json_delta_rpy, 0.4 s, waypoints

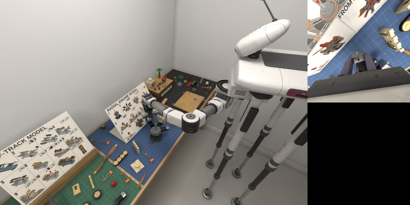R 722 154 76, 0 -1 -100, -72 -69 1, 33. Base. Camera 365 892 965, 30 -70 -65, -93 -36 -3

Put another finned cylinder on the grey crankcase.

{"arm": {"position": {"x": -5.8, "y": 6.4, "z": 1.6}, "rotation": {"roll": 0.6, "pitch": 0.3, "yaw": -0.5}, "grip": 0.25}, "base": {"forward": 0.0, "left": 0.1, "turn_left": 0.0}}
